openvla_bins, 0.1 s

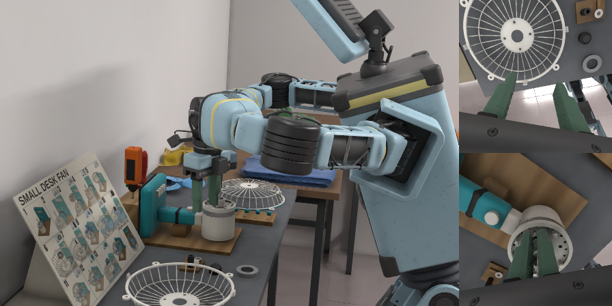R -43 115 1896, -6 97 25, 83 -9 55, 7. L -54 113 1512, -5 96 26, 60 -18 78, 48. Base. Camera 734, 5 -96 -26

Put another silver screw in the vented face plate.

128 130 128 128 128 128 0 128 128 128 128 128 128 111 128 128 128
